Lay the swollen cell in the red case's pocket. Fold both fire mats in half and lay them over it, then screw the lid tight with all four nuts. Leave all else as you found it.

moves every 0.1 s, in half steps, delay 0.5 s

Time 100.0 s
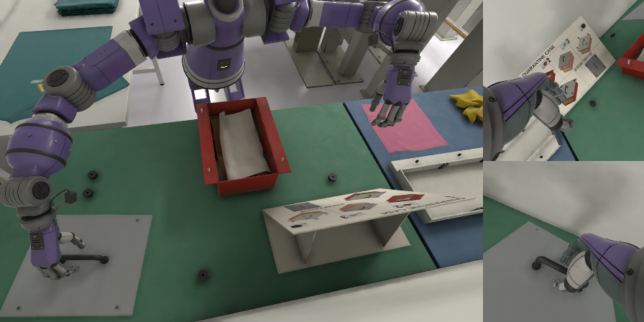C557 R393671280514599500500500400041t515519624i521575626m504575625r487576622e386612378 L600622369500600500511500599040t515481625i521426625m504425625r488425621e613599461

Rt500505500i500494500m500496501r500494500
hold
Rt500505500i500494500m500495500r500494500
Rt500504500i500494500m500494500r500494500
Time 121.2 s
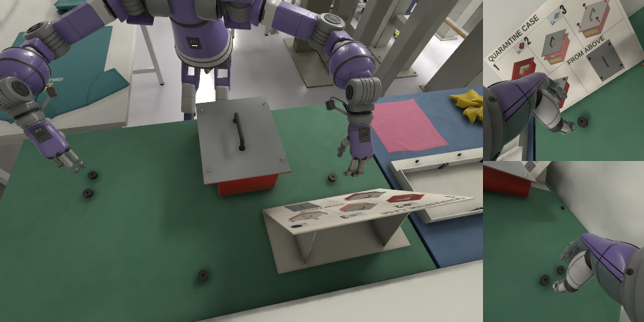C557 R375656348500600500565500424047t515517625i524578626m506580626r490540566e344613437 L585656347500600500482500598050t515485624i524421626m506421626r490460566e574606445

Rr500500501 L500506500i500499500
Ri500502500 Lt500501500
hold
hold
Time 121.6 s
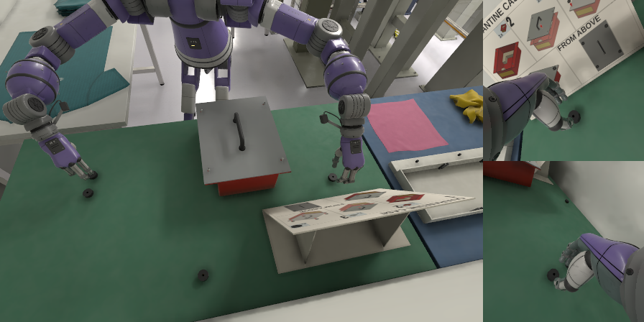C557 R375668348500600500565500424032t516525623i523571625m506573624r490540565e345617437 L585668347500600500482500598038t515479624i524425625m506425625r490460565e573610445

R500506500 L498504501502502499500
R503512500 L500512503
R503522500 L500522503
R503528500500502500500 L500528503
R503530500 L500532503
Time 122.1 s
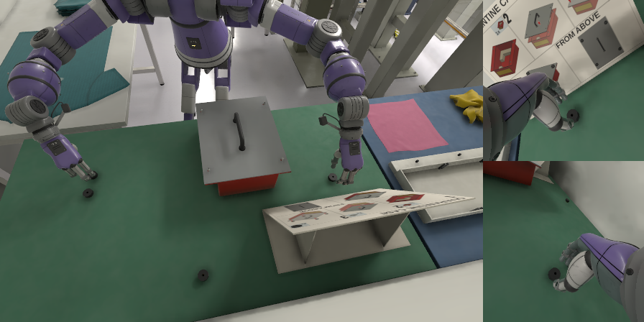C557 R376669348500600500565500424042t515519625i524575626m506575625r490541566e345618437 L585669347500600500482500598042t515482625i524424625m506425626r490460566e573610445

R503530500 L500530503
R500522500 L500522503
R500514500 L501514502
R500506500 L500506500
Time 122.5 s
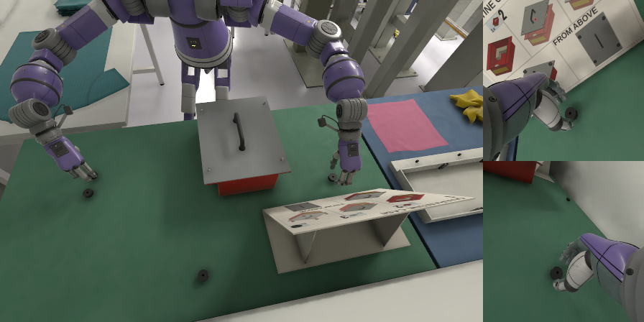C557 R376673348500600500564500423042t515518625i524575626m506575625r490541566e346620438 L585673348500600500483500599042t515482625i524424625m506425626r490460566e573612444

hold
hold
hold
Rt500504500i500497500m500497500 Lt500497500i500502501m500503500
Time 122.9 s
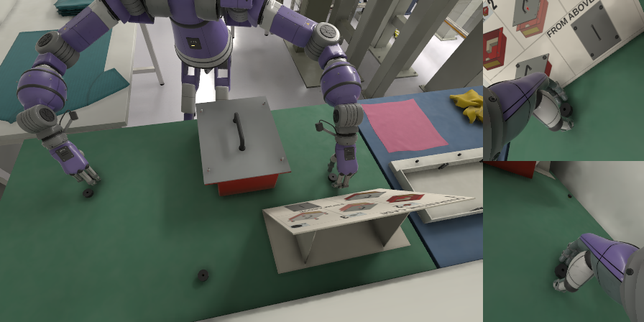C557 R376678348500600500564500423042t515518625i524575626m506575625r490541566e347622437 L585678348500600500483500599042t515482625i524424625m506425626r490460566e572613444

Rt500506500i500495500m500495500 Lt500494500i500504501m500505500
Ri500495500m500495500 Li500505500m500506500
R500502500t500506500i500494500m500495500 Lt500495500i500507500m500506500
Rt500506500i500494500m500495500 Lt500495500i500507500m500506500
Rt500506500i500494500m500495500 Lt500495500i500506500m500506500
Rt500508499i500494500m500494500 Lt500495500i500507500m500506500
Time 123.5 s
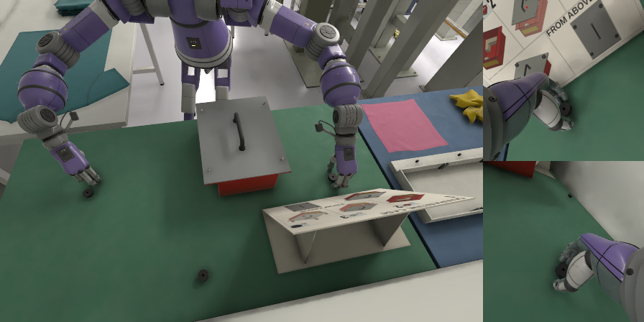C557 R376678349500600500564500423038t515520625i524572626m506573626r490541566e347622437 L585678348500600500483500599038t515479625i524426626m506427626r490460566e572613444

Rt500509499i500494500m500494500 Lt500500499i500507499m500501499
Rt500506499i500494500m500494500 Lt500495499i499503499m500503499
Rt500508498i500498499m500498499 Lt501487497i499504498m500505498r500500498
Rt501514496i499496497m500496497r500500497 Lt501485496m500506498r500500497
